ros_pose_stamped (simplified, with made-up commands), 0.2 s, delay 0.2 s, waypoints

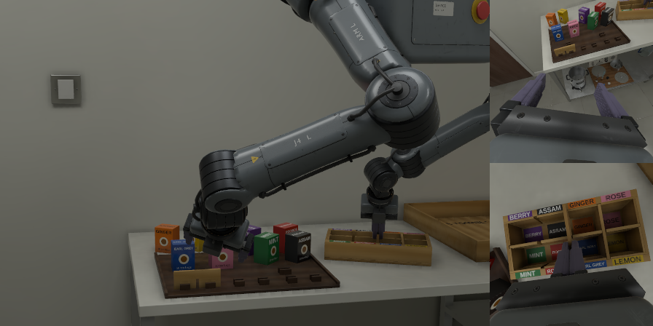R 399 -291 74, 37 -34 -87, -68 -74 0, 5. L 146 357 199, 74 -37 -56, -59 -75 -30, 94. Base. Camera -947 981 568, 84 -52 -17, -53 -85 1
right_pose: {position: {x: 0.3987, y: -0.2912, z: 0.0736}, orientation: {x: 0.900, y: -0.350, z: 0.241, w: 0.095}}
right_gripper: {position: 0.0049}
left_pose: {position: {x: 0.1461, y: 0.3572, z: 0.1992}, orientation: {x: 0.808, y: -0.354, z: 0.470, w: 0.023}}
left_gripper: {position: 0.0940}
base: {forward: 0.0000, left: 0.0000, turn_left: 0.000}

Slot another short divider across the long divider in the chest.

right_pose: {position: {x: 0.3986, y: -0.2906, z: 0.0675}, orientation: {x: 0.901, y: -0.351, z: 0.237, w: 0.092}}
right_gripper: {position: 0.0000}
left_pose: {position: {x: 0.1461, y: 0.3574, z: 0.1999}, orientation: {x: 0.808, y: -0.354, z: 0.470, w: 0.023}}
base: {forward: 0.0001, left: 0.0001, turn_left: 0.000}
